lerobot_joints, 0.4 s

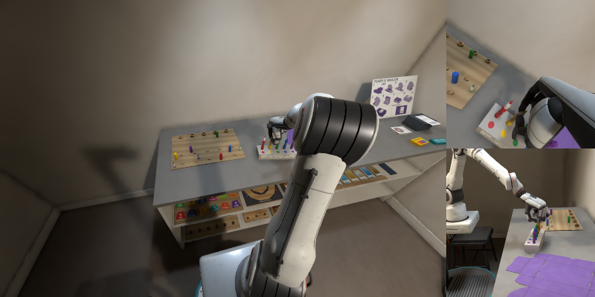R joints 35 20 103 32 29 -64, 638 -304 915, 5 -1 -100, 98 -17 5, 0, tips 24 50 154, 26 78 156, 9 64 90, -14 60 80, -31 59 72. Torso joints 448. Base. Camera 21 135 1519, 70 -17 -69, -24 -97 0
{"j1.pos": 34.9, "j2.pos": 19.8, "j3.pos": 102.9, "j4.pos": 31.9, "j5.pos": 29.4, "j6.pos": -63.9, "grip.pos": 0, "thumb_x.pos": 24.0, "thumb_y.pos": 49.9, "thumb_z.pos": 153.9, "index_x.pos": 26.3, "index_y.pos": 78.4, "index_z.pos": 156.0, "middle_x.pos": 9.1, "middle_y.pos": 63.8, "middle_z.pos": 89.7, "ring_x.pos": -14.5, "ring_y.pos": 60.4, "ring_z.pos": 79.7, "little_x.pos": -31.3, "little_y.pos": 59.5, "little_z.pos": 72.2, "t1.pos": 448.3, "forward.pos": 0.0, "left.pos": 0.0, "turn_left.pos": 0.0}

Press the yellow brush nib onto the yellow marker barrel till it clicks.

{"j1.pos": 35.0, "j2.pos": 21.1, "j3.pos": 104.3, "j4.pos": 36.6, "j5.pos": 27.0, "j6.pos": -67.8, "grip.pos": 0, "thumb_x.pos": 24.9, "thumb_y.pos": 59.8, "thumb_z.pos": 150.0, "index_x.pos": 27.8, "index_y.pos": 68.9, "index_z.pos": 151.6, "middle_x.pos": 9.1, "middle_y.pos": 63.8, "middle_z.pos": 88.7, "ring_x.pos": -14.5, "ring_y.pos": 61.4, "ring_z.pos": 78.7, "little_x.pos": -30.4, "little_y.pos": 58.8, "little_z.pos": 72.9, "t1.pos": 448.0, "forward.pos": 0.0, "left.pos": -0.1, "turn_left.pos": 0.0}
